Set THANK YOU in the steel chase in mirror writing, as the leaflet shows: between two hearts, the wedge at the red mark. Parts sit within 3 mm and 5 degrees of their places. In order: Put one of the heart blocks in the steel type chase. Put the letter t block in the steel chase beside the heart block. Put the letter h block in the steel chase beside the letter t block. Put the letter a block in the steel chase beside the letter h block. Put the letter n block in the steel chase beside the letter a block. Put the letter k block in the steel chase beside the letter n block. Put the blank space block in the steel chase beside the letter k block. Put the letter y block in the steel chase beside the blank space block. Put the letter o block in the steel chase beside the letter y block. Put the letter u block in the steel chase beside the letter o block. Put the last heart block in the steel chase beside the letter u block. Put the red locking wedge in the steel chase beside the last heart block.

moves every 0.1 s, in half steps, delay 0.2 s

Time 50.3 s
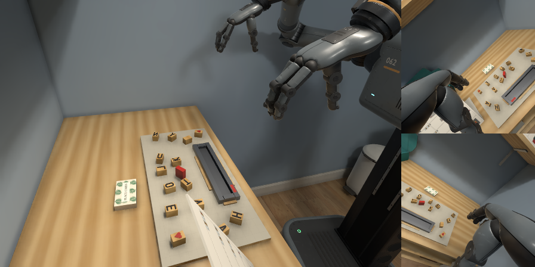C533 R533543448500600500401500489096t517487622i529606624m506607625r482607621e601541517 L548545345500600500599500511096t517513622i529394623m506393625r482393621e630542292

hold
B503500505
B512500517
B523501533
R493504493 L493506493 B532501548
L492506491 B539502558
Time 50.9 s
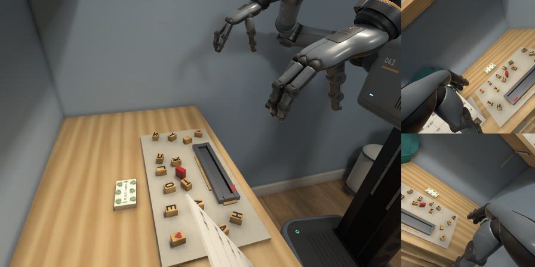C533 R530542443499600499401499486096t517487622i529606624m506607625r482607621e597541515 L548544341500600500599500515096t517513622i529394623m506393625r482393621e630542291

R495502493 B545503565
R501498496 B547503568
B545503564
L503500500 B542502559
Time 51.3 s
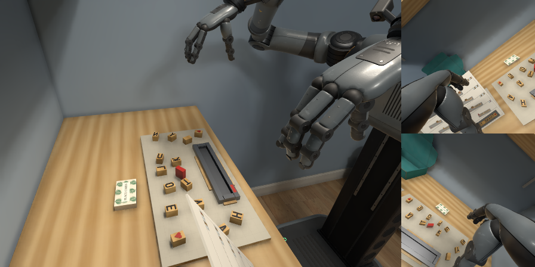C533 R508543410500600499405500468096t517487622i529606623m506607625r482607621e564541496 L545544313500600500594500533096t517513622i529394623m506393625r482393621e635542281

B535502550
B525501536
R505496507 L504496504 B515501520
hold
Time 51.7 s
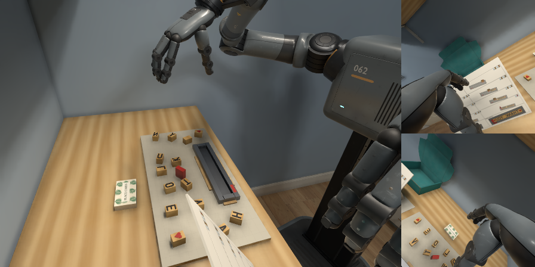C533 R494543376500600500412500452096t517487622i529606623m506607625r482607621e533541469 L547545287500600501587499549096t517513622i529394623m506393625r482393621e643542271

R504498511 L502494510
hold
hold
hold
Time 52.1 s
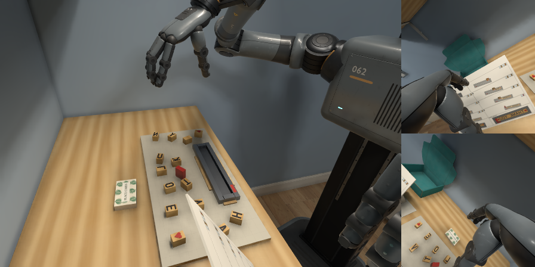C533 R493543374500600500413500450096t517487622i529606623m506607625r482607621e527541463 L548544285500600500587500550096t517513622i529394623m506393625r482393621e644542269

L500502497
hold
hold
hold
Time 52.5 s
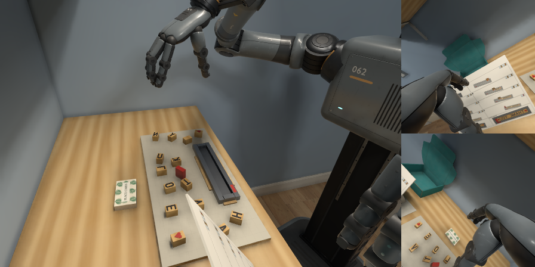C533 R493543373500600500413500450096t517487622i529606623m506607625r482607621e528541464 L548545284500600500587500550096t517513622i529394623m506393625r482393621e643542269

hold
hold
Rm500487500r500495501
Rm500461491r502473499
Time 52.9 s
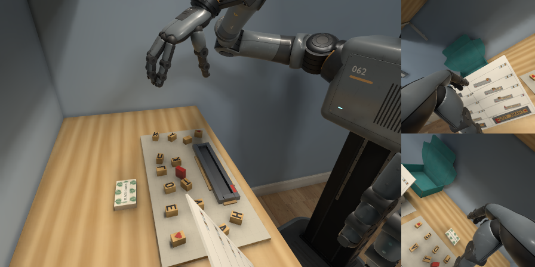C533 R493543373500600500413500450096t517487622i529606623m506607625r482607621e528541464 L548545285500600500586500550096t517513622i529394623m506393625r482393621e644542269

Ri500499500m500444469r505441478
Rm500455455r504443453
Rm500479462r502468450
hold
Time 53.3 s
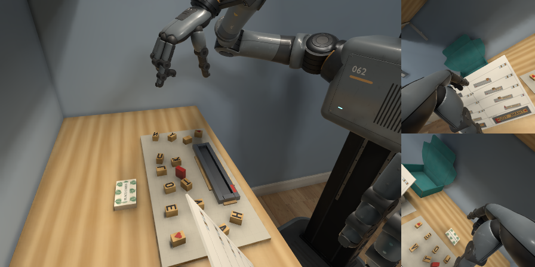C533 R493543373500600500413500450076t517487622i529605624m506555604r486558609e528541464 L548545285500600500586500550096t517513622i529394623m506393625r482393621e644542269

Rm500499494r500499492
Rr500500497
R500502497t500504501i499491501
R499506492500502500500t500510502i499485502
R500514484500504500500t500510501i499485501
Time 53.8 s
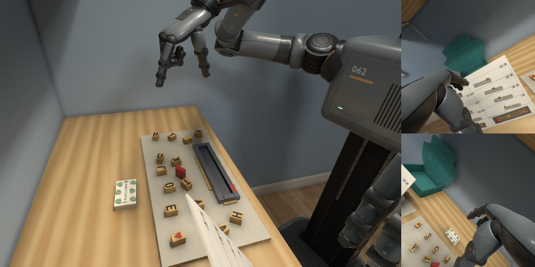C533 R493543373500600500413500450071t517487622i529605624m506544575r487540569e528541464 L548545285500600500586500550096t517513622i529394623m506393625r482393621e644542269

R500526473500506500500t500512500i499487500
R498540463500508500500t500512500i499489500
R499554456500510500500t500513500i499489500
R499564453500512500500t500514500i499489500
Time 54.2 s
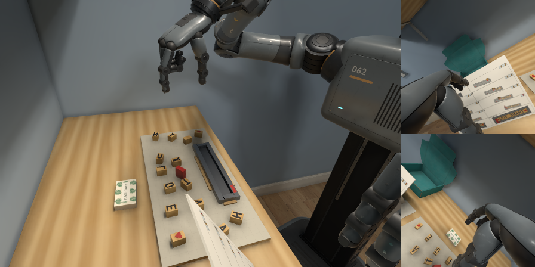C533 R493546370500600500412500452050t517499624i527587625m506544575r487540567e527543461 L548544285500600500586500550096t517513622i529394623m506393625r482393621e644542269

R500570452500512500500t500511500i500495500
R500572452500510500500t499500500i500498500
R499576453499510501500t500509499i499487497m500500498r500500498
R499580453499512501500t500501500i500498500m500500499r500500499
